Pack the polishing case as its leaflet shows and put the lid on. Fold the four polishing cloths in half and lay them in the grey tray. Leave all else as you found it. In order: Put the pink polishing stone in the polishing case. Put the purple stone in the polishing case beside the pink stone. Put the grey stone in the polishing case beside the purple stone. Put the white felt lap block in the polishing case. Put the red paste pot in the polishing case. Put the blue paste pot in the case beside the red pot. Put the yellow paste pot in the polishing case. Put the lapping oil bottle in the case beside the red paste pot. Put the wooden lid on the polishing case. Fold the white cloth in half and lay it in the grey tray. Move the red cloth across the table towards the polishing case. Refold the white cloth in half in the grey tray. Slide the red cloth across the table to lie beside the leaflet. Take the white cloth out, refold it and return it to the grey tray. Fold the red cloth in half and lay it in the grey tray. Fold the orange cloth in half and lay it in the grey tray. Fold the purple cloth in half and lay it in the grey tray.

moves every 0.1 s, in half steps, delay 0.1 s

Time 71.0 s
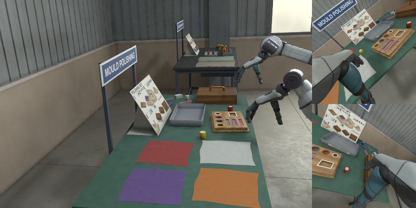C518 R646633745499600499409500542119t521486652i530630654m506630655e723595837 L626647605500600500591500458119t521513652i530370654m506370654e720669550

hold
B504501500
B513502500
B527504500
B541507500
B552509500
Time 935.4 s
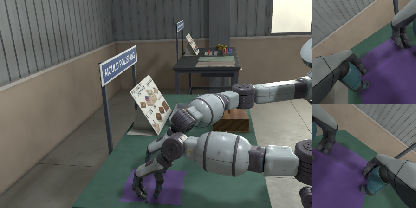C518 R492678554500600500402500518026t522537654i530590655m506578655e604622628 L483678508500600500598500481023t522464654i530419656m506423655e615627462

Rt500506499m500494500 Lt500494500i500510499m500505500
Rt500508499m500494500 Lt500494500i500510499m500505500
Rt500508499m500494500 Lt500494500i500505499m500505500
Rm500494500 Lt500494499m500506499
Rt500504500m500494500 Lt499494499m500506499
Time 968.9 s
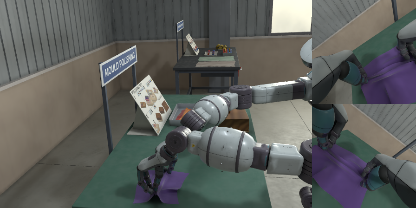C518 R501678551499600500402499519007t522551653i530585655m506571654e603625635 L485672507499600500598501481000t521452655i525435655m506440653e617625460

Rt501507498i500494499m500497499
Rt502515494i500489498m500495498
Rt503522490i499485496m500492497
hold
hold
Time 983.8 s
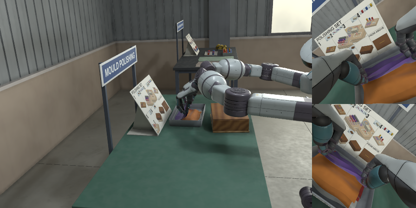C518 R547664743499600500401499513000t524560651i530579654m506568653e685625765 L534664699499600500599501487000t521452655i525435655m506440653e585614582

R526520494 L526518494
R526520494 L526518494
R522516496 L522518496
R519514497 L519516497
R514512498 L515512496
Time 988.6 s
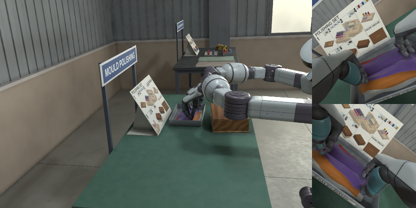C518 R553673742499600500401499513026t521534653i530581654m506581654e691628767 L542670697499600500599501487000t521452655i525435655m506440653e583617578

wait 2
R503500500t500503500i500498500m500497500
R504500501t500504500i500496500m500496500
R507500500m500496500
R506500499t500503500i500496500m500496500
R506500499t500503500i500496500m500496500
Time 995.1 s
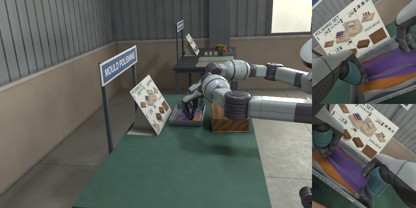C518 R555666742499600500401499513039t521528653i530587655m505587655e693626767 L542670697499600500599501487000t521452655i525435655m506440653e583617578

R485508504
R488512504
R492516504
R494518501
R497520500
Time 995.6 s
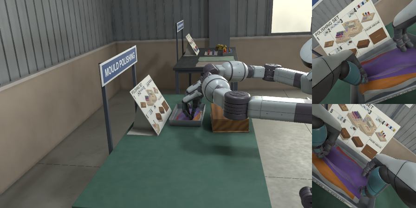C518 R552669743499600500401499513038t522529653i530587655m505587655e690627767 L542670697499600500599501487000t521452655i525435655m506440653e583617578

R498516499
R500514500e500496500
R500508500
hold
hold
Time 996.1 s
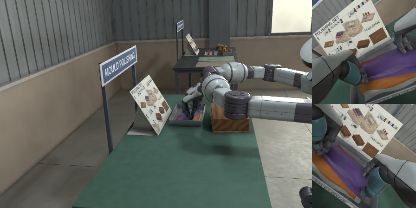C518 R552672743499600500401499513038t522529653i530587655m505587655e690627766 L542670697499600500599501487000t521452655i525435655m506440653e583617578

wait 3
R500502500
hold
R500504500
hold
R500502500
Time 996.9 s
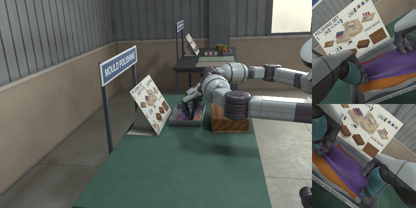C518 R552673743499600500401499513038t522529653i530587655m505587655e690627766 L542670697499600500599501487000t521452655i525435655m506440653e583617578

R500502500
hold
R500502500
R500502500
R500504500
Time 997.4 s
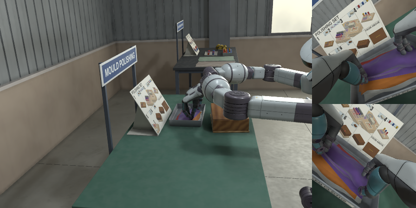C518 R552673743499600500401499513038t522529653i530587655m505587655e690628766 L542670697499600500599501487000t521452655i525435655m506440653e583617578

hold
R500502500
R500502500
hold
R500502500
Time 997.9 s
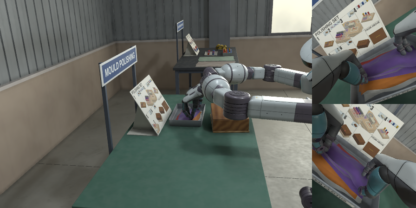C518 R552674743499600500401499513038t522529653i530587655m505587655e690628766 L542670697499600500599501487000t521452655i525435655m506440653e583617578

R500502500
R500504500
hold
R500502500
hold
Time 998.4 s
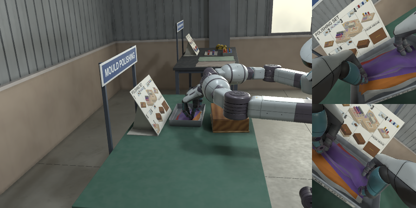C518 R552675743499600500401499513038t522529653i530587655m505587655e690628766 L542670697499600500599501487000t521452655i525435655m506440653e583617578

hold
R503500500t500504500i500495500m500497500
R506500499t500507500i500492500m500493500
R506500499t500510500m500490500
R506500499t500505500i500493500m500495500
R506500499t500504500i500494500m500495500
R507500500t500503499i500496499m500498499
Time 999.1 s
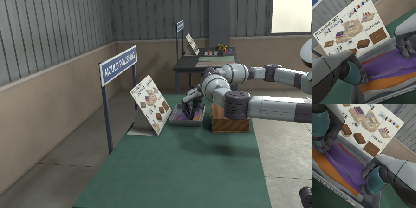C518 R553675743499600500401499513020t522537654i530578655m506578655e691628767 L542670697499600500599501487000t521452655i525435655m506440653e583617578

R507500500t501513496i500492497m500495498
R507500500t502521493i500487495m501493497
R506500499t502520494i500487496m501493498
R506498499
Rt501510497i499492498
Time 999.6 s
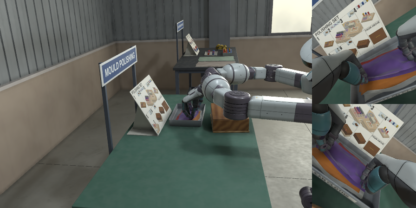C518 R554675743499600500401499513000t523551650i530569653m506570652e693628767 L542670697499600500599501487000t521452655i525435655m506440653e583617578

R501500498t500506498i499494498m500498500
Rt500503499i499496499m500499501
Rt500500501i500498499m500500501
Rt500498501i500499500m499501501
Rt500497501
Rt500497501i500501501
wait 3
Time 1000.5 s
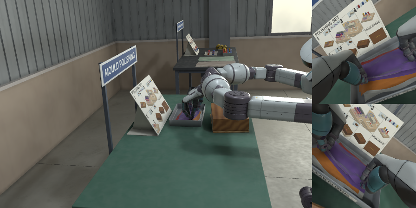C518 R555675743499600500401499513002t522547652i530569654m505570654e693628767 L542670697499600500599501487000t521452655i525435655m506440653e583617578

R500498500
R503494500t500499500
R503490500
R506488499t500498501
R506490499
R506490499i500501501m500501501
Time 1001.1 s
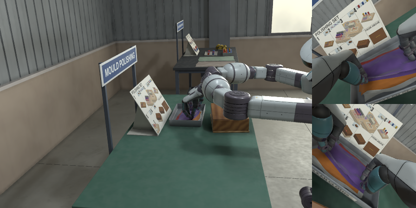C518 R555673742499600500401499513004t521545653i530569654m505570654e694628767 L542670697499600500599501487000t521452655i525435655m506440653e583617578

R507492500t500498500i500503501m500503501
R508492499t500497500i500505500m500505501
R508494499t500497500
hold
hold
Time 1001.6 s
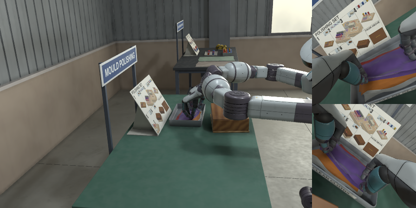C518 R557671742499600500401499513012t521542653i530574654m505575655e695627768 L542670697499600500599501487000t521452655i525435655m506440653e583617578

hold
R500498500 Lt503470489i503519493
R500496500 L500498500t502483493i504510496m500497499
R500494500 Lt501501498i503494499m500486501
R500494500 L500496500t500511498i502486499m500485500
Lt500514499i501485500m500483502
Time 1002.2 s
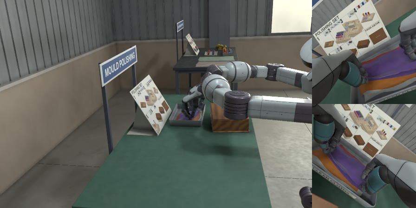C518 R557670742499600500401499513013t521541653i530575654m505575655e695627768 L542669697499600500599501487000t521452654i529433655m506432653e583617578

R500496500 L500496500i501487500m500491501
R500496500 Lt500504500i500496500
R500494500
hold
hold
